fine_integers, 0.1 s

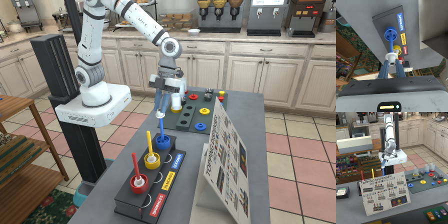R 522 -199 273, -11 -45 -89, 97 -23 -1, 19. Base. Camera 799 -819 690, -31 78 -54, 94 33 -6
52235,-19910,27250,21927,17408,-5387,1909,0,0,0

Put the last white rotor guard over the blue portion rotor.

52227,-19950,26697,21929,17408,-5387,1497,11,0,0
